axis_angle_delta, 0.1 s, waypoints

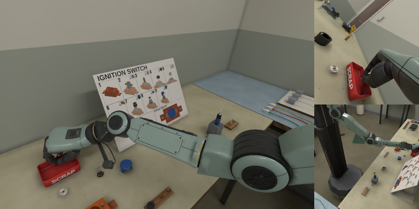R 797 437 47, 43 26 -86, 38 82 43, 0, tips 20 44 148, 22 66 150, 8 52 84, -13 50 75. Base. Camera 320 458 508, 63 -58 -52, -65 -76 7

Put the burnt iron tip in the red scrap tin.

position: 0.0 0.0 -1.3; rotation: -0.31 0.94 0.13 0.1; thumb: 0.0 0.2 -0.1; index: 0.1 -0.2 -0.1; middle: 0.0 0.0 0.0; ring: 0.0 0.0 0.0
base: 0.0 0.0 0.0
